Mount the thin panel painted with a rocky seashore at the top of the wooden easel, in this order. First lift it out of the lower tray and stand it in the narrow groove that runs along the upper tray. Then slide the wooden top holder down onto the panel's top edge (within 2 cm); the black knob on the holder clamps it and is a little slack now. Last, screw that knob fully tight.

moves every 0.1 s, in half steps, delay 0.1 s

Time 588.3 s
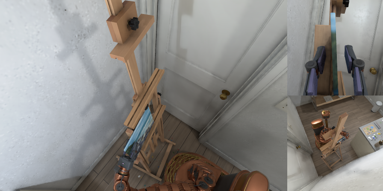C560 R478729306530454584588479457035e513778246

hold
hold
hold
hold
hold
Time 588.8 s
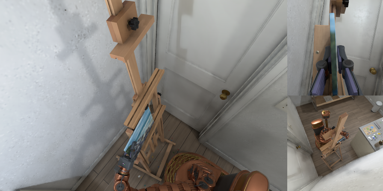C560 R479729306530454584588479457005e513778246

hold
hold
hold
hold
hold
R500492502
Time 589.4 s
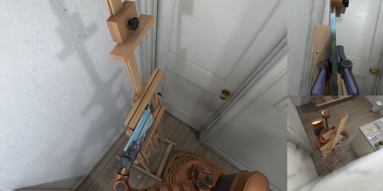C560 R479729306530454584588479457004e513778246

R498480498e491496493
R491462487e479494482
R484452471e470496472
R501444462502504500500e469506464
R525444460504510500500e471518464
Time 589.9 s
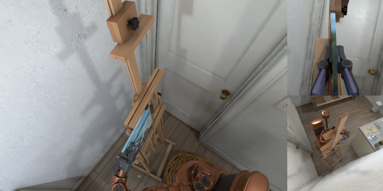C560 R477719301532456584587480456004e508775241

R543446465506512498500e478522470
R552446478506514498500e479524484
R552440496504514500500e476506506
R537430513504512500500e486472531
R523444518504508498500
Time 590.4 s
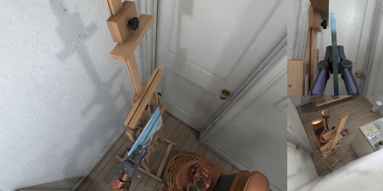C560 R488705297540454580583480447004e504777237

R511472511
hold
hold
hold
hold
R500496502
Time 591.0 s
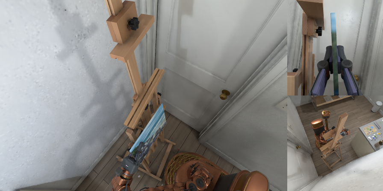C560 R490700299541453578581480445004e504772241

R500492502
R500486502e498488500
R502476502e498482498
R502470500e498476496
R500464500e498468498
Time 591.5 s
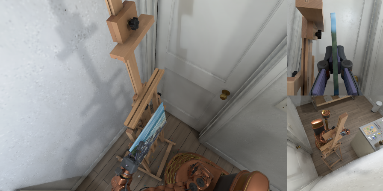C560 R490696299541453578581480445004e504769242

R500456502e498460500
R500448502e500452504
R500448502e502450504
R500448500e502450504
R498458500e498462500
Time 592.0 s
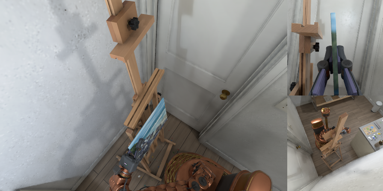C560 R490684299542453578581480445004e505756242

R498462500e496468498
R500462502502500498500e496470496
R500458500e498464498
R500460500e496464498
R500462500e496464498
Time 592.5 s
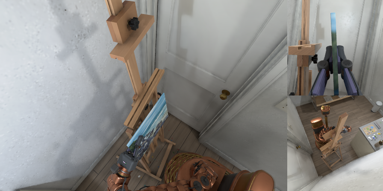C560 R490673299541453578581480445004e505745242

R500464500e494470498
R500466500e494472498
R500468500e496472498
R500468502e496472498
R500464502e496468498
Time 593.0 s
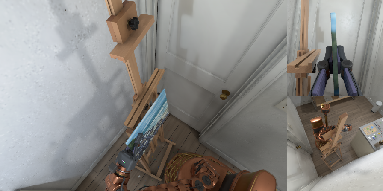C560 R490664299541453578581480445004e505736242

R500462502e498464500
R500462500e498466498
R500462500e496468496
R500462500e494468496
R500462500e496466498
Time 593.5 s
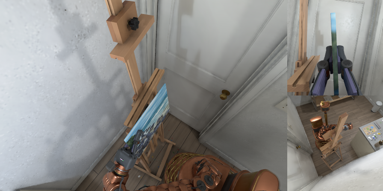C560 R490654299541453578581480445004e505726242

R500460500e498464500
R500462502e496468498
R500462502e494468498
R500462500e496466498
R502458500e498460500
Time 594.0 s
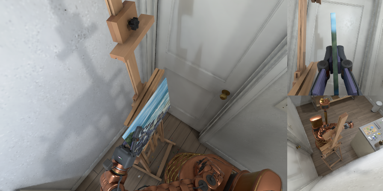C560 R490644299541453578581480445004e505717242

R500462502e496466500
R500466502e496470498
R500466502e496470498
R500462500e496468498
R500462500e496466498
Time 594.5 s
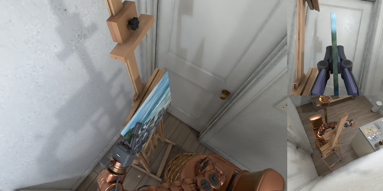C560 R490634299541453578581480445004e505707242

R500464500e496470498
R500464502e496468498
R500462500e496466498
R502462502e496468498
R500470500e494476494
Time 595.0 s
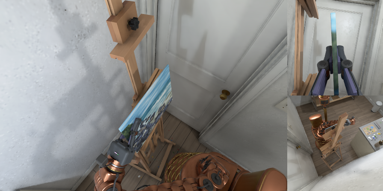C560 R490625299541453578581480445004e505697242

R500478500e489486491
R500486500e491494493
Re496496498
hold
hold
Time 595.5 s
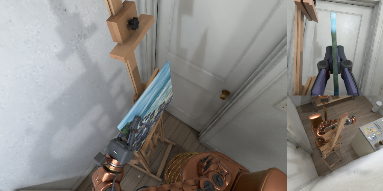C560 R490621299541453578581480445004e504693241

R502496502
hold
R500498504
R496500520504498498500
R491504543506494498500
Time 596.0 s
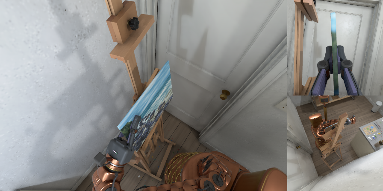C560 R490621299541452578581480445004e504693241

R485508563508490497500
R482512578508488495500
R481512588510486495500
R480512586510486495500
R477516572508490495500
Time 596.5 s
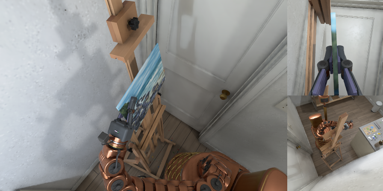C560 R486623319531446578586482453004e500702250

R480518556504494498500
R479522546502496498500
R480522534
R489512519
R498502506
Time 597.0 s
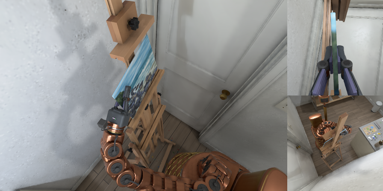C560 R480629331527443578588481456004e498708260

hold
hold
hold
R500500502
R498502502
R498504502
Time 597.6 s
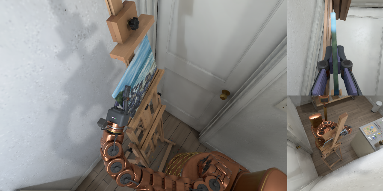C560 R480629332527444578588481456004e498708260

R498504502
R498504502
R500506500
R502506500
R502506500
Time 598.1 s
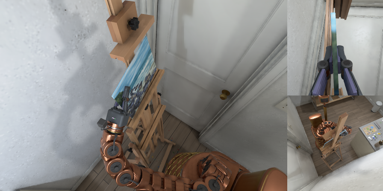C560 R480631332527444578588481456004e497709260

R500498502
R498498500
hold
hold
hold
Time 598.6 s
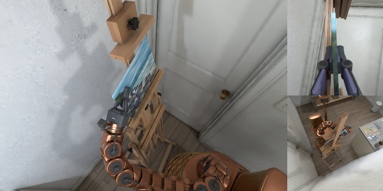C560 R479631332527443578588481456004e497710260

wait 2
R500500500502500500500
R500502500502500502500
R500502502
R498502502504500504500
hold
R496502502504500504500
R496500502504500504500
R496500502504500504500
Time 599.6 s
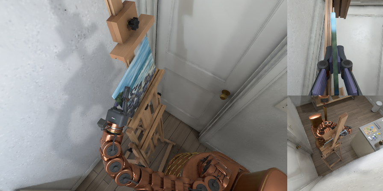C560 R479631332528444578588484456004e496710261

R498500500
R496502500506500506500
hold
hold
R500502502502500506500
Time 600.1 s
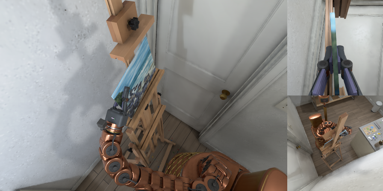C560 R479632332528443578588484456005e496710261

R500504506500500504500
R500502506500500502500
R500502506498500500500
R503502508496500500500
R505502510496500502500
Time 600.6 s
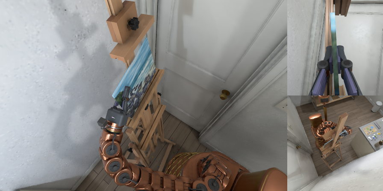C560 R479632333529446579588483456005e497709261

R505502512494500502500
R503502512494500502500
R503502510494500502500
R503504510496500502500
R503504508498498502500
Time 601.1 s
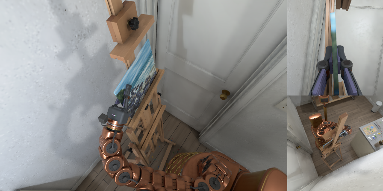C560 R480633336530451582588481456004e498705261

R501502508498498502500
R500500504498498502500
R500500502
hold
hold
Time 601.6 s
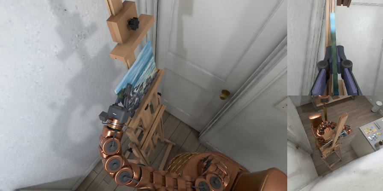C560 R481634337531454583588481457004e498704261

R500500502498498502523
hold
hold
R500500500
hold
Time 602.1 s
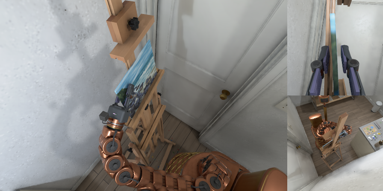C560 R481634337530455584589481458026e498703261

hold
R498498494
R486490473500496500500
R474482450500490500500
R469478436500488502500
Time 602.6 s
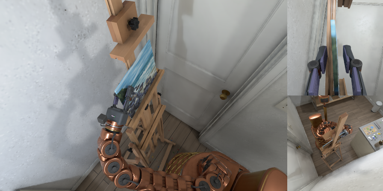C560 R479633333529454584589481460029e498702259

R469480438498490502500
R467480440498490500500
R472480444498490500500
R483486467500494500500
R495496490
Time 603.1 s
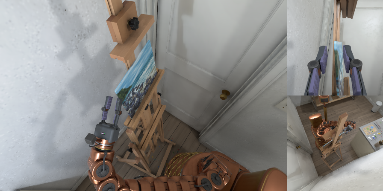C560 R471628317521456587593482468029e500695250

hold
hold
R500498500
R502490500e506484500
R502474502e504470500
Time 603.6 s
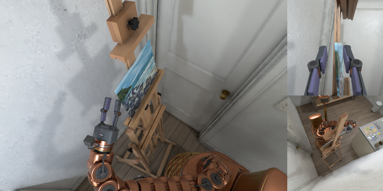C560 R470627316521455587593482468029e500694249

R502460502e502458500
R498450502e502446504
R500444500e504440506
R500448502e502446504
R500456500e500456500
